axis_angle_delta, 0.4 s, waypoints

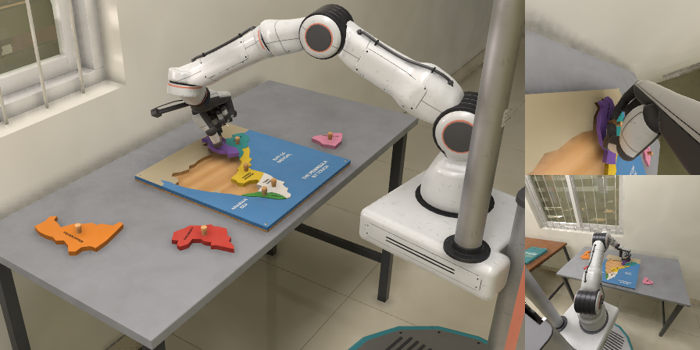R 765 78 42, -22 -30 -93, 73 -68 5, 1, tips 24 50 154, 26 80 156, 9 64 89, -14 61 79, -31 59 72. Base. Camera -514 1162 870, 62 -61 -49, -70 -71 -1

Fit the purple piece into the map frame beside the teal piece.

position: 0.0 0.1 -1.1; rotation: -0.65 -0.20 -0.74 0.9; gripper: 0.0; thumb: 0.1 0.6 -0.3; index: 0.1 -0.7 -0.3; middle: 0.0 0.0 0.0; ring: 0.0 0.0 0.0; little: 0.1 0.0 0.0
